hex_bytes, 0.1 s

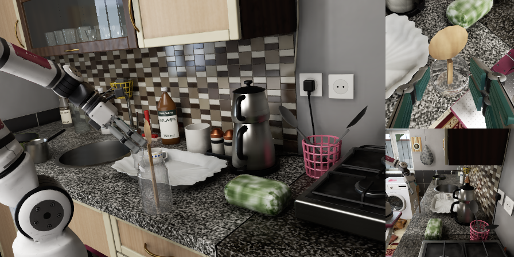R -188 274 963, 64 76 8, 13 0 -99, 55. Camera 495, -3 26 97, 99 11 0

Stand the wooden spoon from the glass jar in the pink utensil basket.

80080487F80080080094E
